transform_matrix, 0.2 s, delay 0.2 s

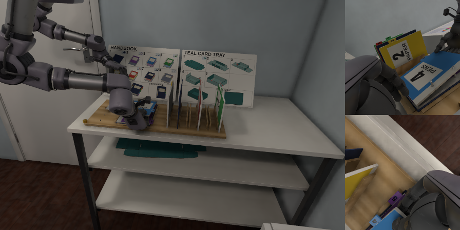R 281 -112 65, 35 92 -18, 13 -24 -96, 1, tips 16 40 124, 21 57 125, 5 54 125, -11 53 121, -30 56 109. L 181 164 104, 11 -42 -90, -81 49 -33, 30, tips 15 -24 124, 22 -69 126, 5 -69 125, -11 -40 66, -27 -38 60. Base. Camera 193 -885 491, 23 85 -48, 97 -24 5
right matrix: 0.928 0.129 0.351 0.281 -0.314 -0.242 0.918 -0.112 0.203 -0.962 -0.184 0.065; gripper: 0.001; thumb: 0.016 0.040 0.124; index: 0.021 0.057 0.125; middle: 0.005 0.054 0.125; ring: -0.011 0.053 0.121; little: -0.030 0.056 0.109
left matrix: -0.581 -0.807 0.107 0.181 -0.761 0.491 -0.424 0.164 0.290 -0.327 -0.899 0.104; gripper: 0.030; thumb: 0.015 -0.024 0.124; index: 0.022 -0.069 0.126; middle: 0.005 -0.069 0.125; ring: -0.011 -0.040 0.066; little: -0.027 -0.038 0.060
base: 0.000 0.000 0.000

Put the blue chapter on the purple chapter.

right matrix: 0.929 0.121 0.349 0.282 -0.307 -0.275 0.911 -0.112 0.206 -0.954 -0.218 0.065; gripper: 0.004; thumb: 0.016 0.038 0.124; index: 0.021 0.059 0.125; middle: 0.005 0.057 0.125; ring: -0.011 0.055 0.121; little: -0.031 0.059 0.109
left matrix: -0.581 -0.807 0.107 0.181 -0.761 0.491 -0.424 0.164 0.290 -0.327 -0.899 0.105
